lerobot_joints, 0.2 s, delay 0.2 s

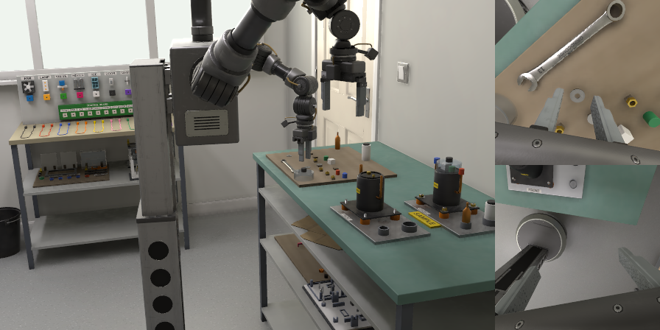R joints -28 139 49 131 -66 36 141, 389 -301 392, 0 0 -100, 50 -87 0, 110. L joints 90 61 -118 101 -62 -5 -94, 446 460 55, 0 -1 -100, 68 74 -1, 39. Torso joints 831. Base. Camera 4 -1715 666, 9 96 -28, 99 -11 -3
{"right_j1.pos": -28.3, "right_j2.pos": 139.1, "right_j3.pos": 49.5, "right_j4.pos": 130.6, "right_j5.pos": -65.5, "right_j6.pos": 36.1, "right_j7.pos": 141.4, "right_grip.pos": 100, "left_j1.pos": 89.7, "left_j2.pos": 61.1, "left_j3.pos": -118.0, "left_j4.pos": 100.8, "left_j5.pos": -62.1, "left_j6.pos": -4.8, "left_j7.pos": -94.1, "left_grip.pos": 36, "t1.pos": 831.0, "forward.pos": 0.0, "left.pos": 0.0, "turn_left.pos": 0.0}

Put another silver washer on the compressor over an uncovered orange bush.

{"right_j1.pos": -28.5, "right_j2.pos": 139.1, "right_j3.pos": 49.4, "right_j4.pos": 130.8, "right_j5.pos": -65.4, "right_j6.pos": 35.7, "right_j7.pos": 141.6, "right_grip.pos": 100, "left_j1.pos": 88.9, "left_j2.pos": 59.4, "left_j3.pos": -119.6, "left_j4.pos": 99.5, "left_j5.pos": -60.0, "left_j6.pos": -5.6, "left_j7.pos": -93.7, "left_grip.pos": 36, "t1.pos": 833.1, "forward.pos": 0.0, "left.pos": 0.0, "turn_left.pos": 0.0}
